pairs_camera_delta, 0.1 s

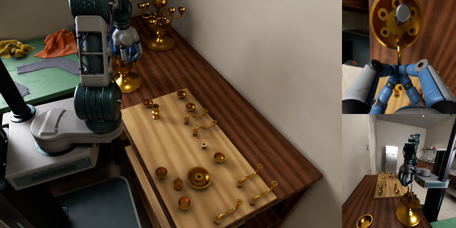R -178 -233 1146, 6 70 71, 98 9 -18, 2, tips 0 -10 154, 11 0 154, 0 11 154, -9 0 155. Base. Camera 853, -1 -69 -72

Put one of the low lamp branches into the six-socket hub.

position x=+0 y=+3 z=+4 rotation rx=+0.4 ry=+0.1 rz=-0.3 grip=-2 thumb thumb_x=+0 thumb_y=+24 thumb_z=-18 index index_x=-35 index_y=+0 index_z=-30 middle middle_x=+0 middle_y=-35 middle_z=-30 ring ring_x=+37 ring_y=+0 ring_z=-32 | base forward=+0 left=+0 turn_left=+0.0
